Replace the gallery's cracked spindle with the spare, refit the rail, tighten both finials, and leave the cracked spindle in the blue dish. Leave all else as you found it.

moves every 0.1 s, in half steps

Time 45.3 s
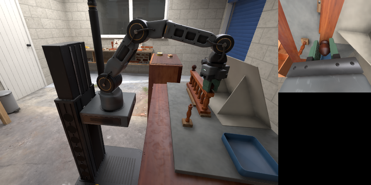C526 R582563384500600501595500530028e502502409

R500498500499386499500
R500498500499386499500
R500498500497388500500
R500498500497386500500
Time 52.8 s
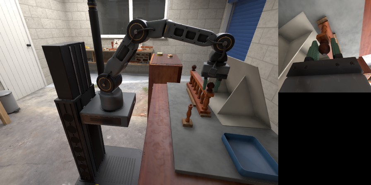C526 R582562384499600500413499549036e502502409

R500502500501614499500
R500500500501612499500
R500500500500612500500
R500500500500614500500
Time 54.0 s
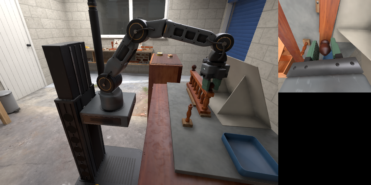C526 R582562384501600500600499501036e502502410

R500500500501606499464
R500500500500566500500
hold
hold
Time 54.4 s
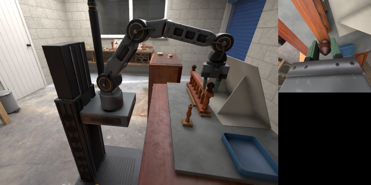C526 R582562384500600499593499462032e502502410

hold
hold
R500500500500492500500
R500500500500452500500
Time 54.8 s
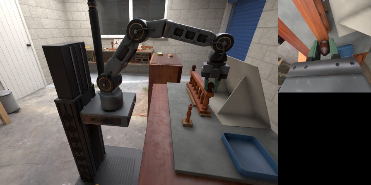C526 R582562384500600500595500470028e502502410

R500500500500408500500
R500500500500390500500
R500500500500388500500
R500500500500386500500
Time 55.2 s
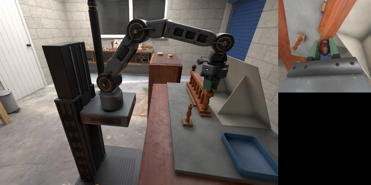C526 R582562384500600500587500550028e502502410

R500500500500386500500
R500500500500388500500
R500500500497388500500
R500500500497386500500
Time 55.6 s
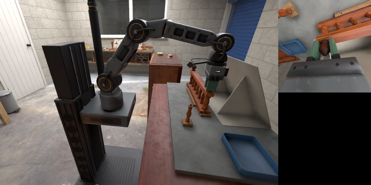C526 R582562384500600501518499598028e502502409

R500500500499386501500
R500500500497386500500
R500500500497386500500
R500500500497388500500
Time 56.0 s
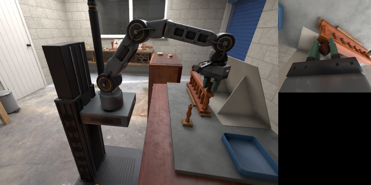C526 R582562384499600501436499577028e502502409

R500500500497386500500
R501500501497386500500
R501500501499386499500
R500500503499386499500
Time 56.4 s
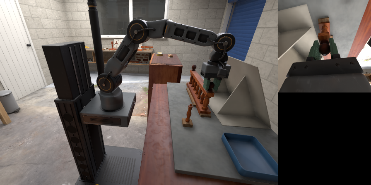C526 R582562384499600500400499500028e502502409

R499500501499396499510
R500500503500434500508
hold
hold
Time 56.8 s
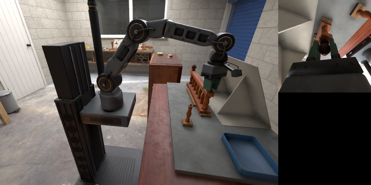C526 R582562384499600500408500461033e502502409

R499500501
hold
R500500497500508500500
R500500500500548500500
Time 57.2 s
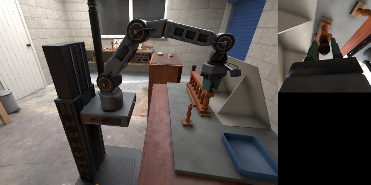C526 R582562384500600500405500468036e502502409

R500500500500592500500
R500500500500610500500
R500500500501612499500
R500500500501614499500
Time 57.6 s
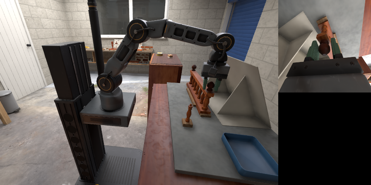C526 R582562384500600500413500548036e502502410

R500498500501614499500
R500500500501614501500
R500500500501614501500
R500500500501614499500
